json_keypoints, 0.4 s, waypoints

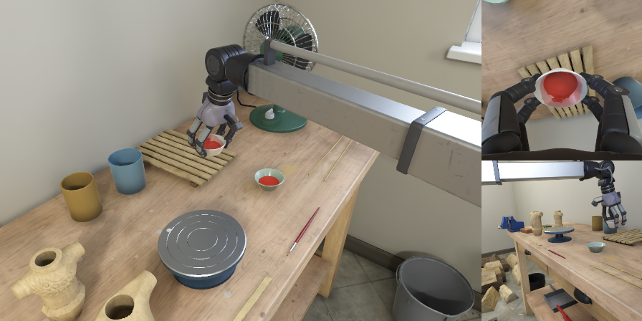R 1008 586 979, 21 16 -97, -51 86 3, 53, tips 19 -37 146, 18 33 146, -18 34 146, -18 -36 146. Camera 223 650 1463, 81 -15 -56, -18 -98 1
{"arm": {"points": [983.0, 566.5, 1094.5, 1026.7, 554.0, 977.6, 989.0, 617.1, 979.8], "thumb": [18.5, -36.6, 145.9], "index": [18.4, 32.9, 146.4], "middle": [-18.4, 34.1, 146.2], "ring": [-18.4, -35.7, 146.2]}}

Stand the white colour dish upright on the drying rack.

{"arm": {"points": [1011.2, 605.3, 1095.0, 1051.5, 599.5, 978.3, 1020.0, 650.1, 980.1], "thumb": [18.4, -31.9, 145.3], "index": [18.4, 22.5, 144.4], "middle": [-18.4, 23.9, 144.4], "ring": [-18.4, -24.6, 144.5]}}
